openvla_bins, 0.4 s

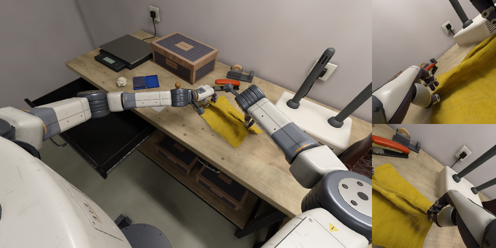R 259 -3 713, -3 65 76, 78 -46 42, 0, tips 15 39 126, 25 49 125, 6 50 126, -10 43 56, -22 42 51. L 125 -109 854, 36 32 87, -69 72 2, 14, tips 15 -31 124, 24 -62 125, 7 -59 126, -10 -40 66, -22 -39 59. Base. Camera 1510, 3 -64 -77

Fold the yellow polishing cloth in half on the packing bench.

128 128 128 128 128 128 0 128 128 128 128 128 128 128 128 128 128 128 128 128 128 128 126 130 128 128 128 128 0 128 123 128 128 133 128 128 134 127 128 128 128 128 128 128 128 128 128
